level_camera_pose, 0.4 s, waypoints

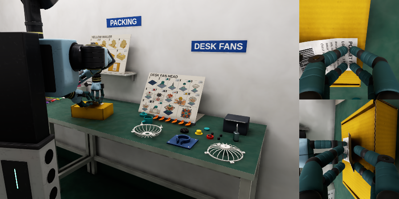R -381 343 1334, 54 47 70, -14 87 -48, 16, tips 19 -16 131, 19 16 131, -19 16 131, -19 -16 131. L -348 365 1416, 0 100 1, 26 -1 97, 2, tips 19 9 131, 19 -10 131, -19 -10 131, -19 9 131. Base. Camera 455, 0 24 97, 100 0 0
R405586584554547570486587452016t500500500i500500500m500500500r500500500 L413591604500600501526499597002t500500500i500500500m500500500r500500500 B500500500

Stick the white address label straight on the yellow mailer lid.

R405586584553548570486586452016r500501500 L413593604500600500526500596009t500506501i500500501r500504501
